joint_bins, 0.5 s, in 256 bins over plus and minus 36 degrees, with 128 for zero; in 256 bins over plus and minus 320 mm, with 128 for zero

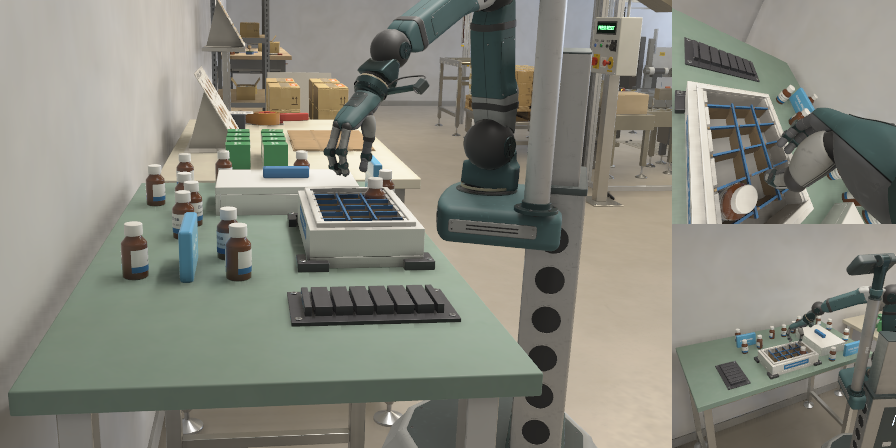R joints -63 -1 118 27 2, 261 434 134, -2 1 -100, 47 88 0, 37, tips 15 21 124, 22 73 125, 4 73 125. Torso joints 492. Base. Camera -110 1777 393, 28 -93 -26, -96 -29 2

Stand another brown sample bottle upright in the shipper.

136 193 47 144 126 100 128 128 128 128 128 128 128 128 128 128 128 128 128
